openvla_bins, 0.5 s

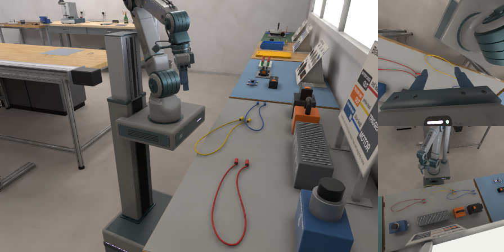R -18 -159 1048, 10 89 44, -15 -42 89, 68. Base. Camera 566, 0 -90 -43

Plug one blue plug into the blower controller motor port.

199 134 137 129 100 110 132 128 128 128
